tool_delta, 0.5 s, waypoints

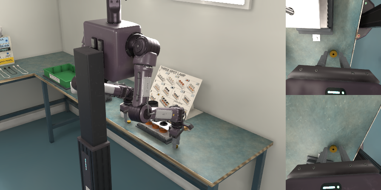R 197 993 1567, 0 100 0, -49 0 -87, 38. L -93 993 1872, 0 100 0, -79 0 -61, 38. Base. Camera 1018, 0 40 92, 100 0 0

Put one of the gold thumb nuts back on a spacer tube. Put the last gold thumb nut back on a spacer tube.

R499500504500500501478 L500501505500500500481 B500500500
